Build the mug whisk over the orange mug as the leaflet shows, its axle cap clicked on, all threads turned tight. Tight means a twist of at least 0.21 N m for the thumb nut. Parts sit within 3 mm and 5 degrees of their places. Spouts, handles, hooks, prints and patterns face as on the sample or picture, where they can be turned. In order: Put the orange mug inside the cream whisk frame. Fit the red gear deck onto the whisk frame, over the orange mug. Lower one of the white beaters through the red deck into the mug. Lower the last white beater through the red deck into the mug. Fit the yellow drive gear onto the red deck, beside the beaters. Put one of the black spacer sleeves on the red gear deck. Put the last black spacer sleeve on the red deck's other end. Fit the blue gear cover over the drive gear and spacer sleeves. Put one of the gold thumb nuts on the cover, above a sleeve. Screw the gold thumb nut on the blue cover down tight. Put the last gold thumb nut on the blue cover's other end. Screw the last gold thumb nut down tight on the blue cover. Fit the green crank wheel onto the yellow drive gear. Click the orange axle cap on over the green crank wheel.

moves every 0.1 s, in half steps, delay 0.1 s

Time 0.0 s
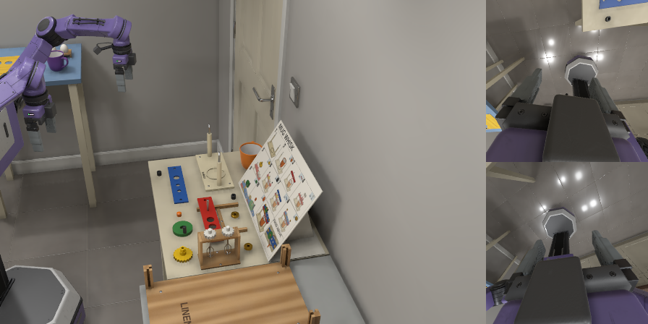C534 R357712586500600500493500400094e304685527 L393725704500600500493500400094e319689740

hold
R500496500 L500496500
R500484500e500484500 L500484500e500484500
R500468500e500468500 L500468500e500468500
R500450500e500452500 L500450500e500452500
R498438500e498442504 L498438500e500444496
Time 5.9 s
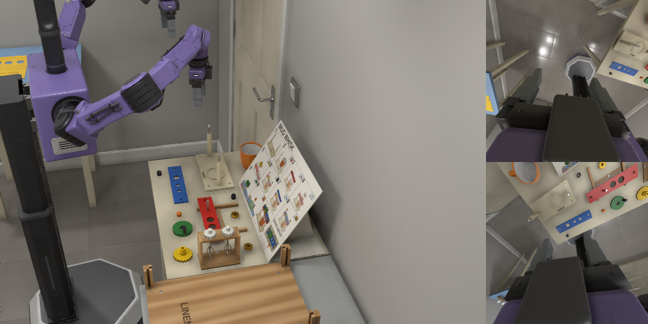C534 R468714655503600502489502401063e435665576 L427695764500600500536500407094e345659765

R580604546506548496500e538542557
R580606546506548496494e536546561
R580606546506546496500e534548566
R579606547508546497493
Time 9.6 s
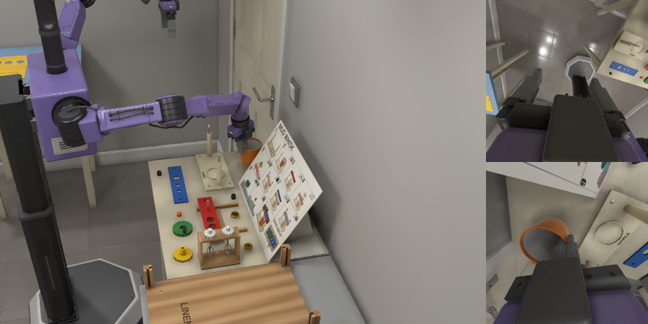C534 R504778676508599507429511431005e448697611 L427695764500600500536500407094e345659765

R486492487497456501500
R487494485497454501500
R484492486497454501500
R484492486497454501500
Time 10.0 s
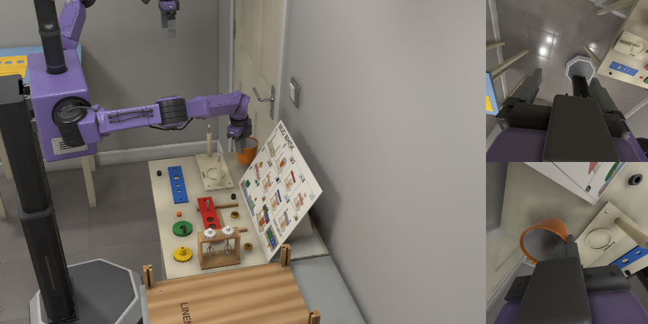C534 R502776674505600507448509415005e449697607 L428695764500600500536500407094e345659765

R484492486499454502500
R484494486500454500500e505504474
R484494486500454500500e505506474
R484494486500452500500
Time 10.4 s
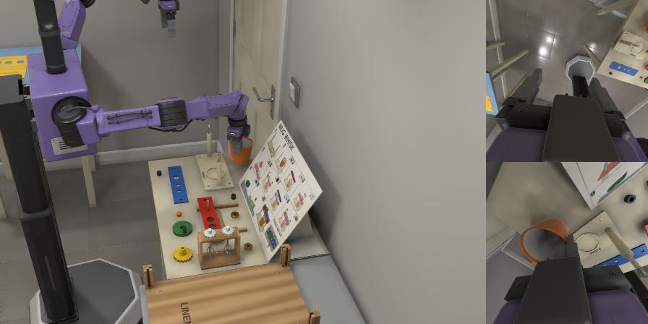C534 R500775671503600507473507404005e449696604 L427695764500600500536500407094e345659765

R484494486499452502500
R484492486499454502500
R484494486499454502500
R484492486500454500500
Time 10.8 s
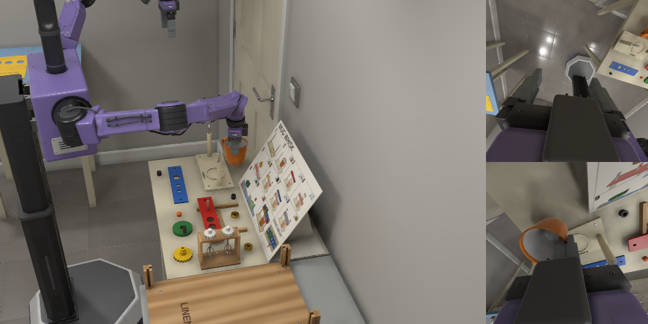C534 R497775669500600507500507400005e450697600 L427695764500600500536500407094e345659765

R484494486501454503500e500508476
R484492486502454501500
R484494486501454503500
R484494486502452501500
